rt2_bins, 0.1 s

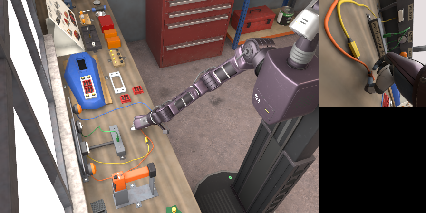R 489 -321 848, 1 -51 -86, 100 2 0, 13, tips 14 20 90, 14 55 91, 5 37 62, -8 34 55, -18 33 50. Base. Camera 728 550 2039, -24 -61 -75, -94 33 3

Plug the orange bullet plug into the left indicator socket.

0 127 128 127 127 128 129 245 128 133 126 129 123 125 128 128 128 128 128 127 129 128 127 128 128 128
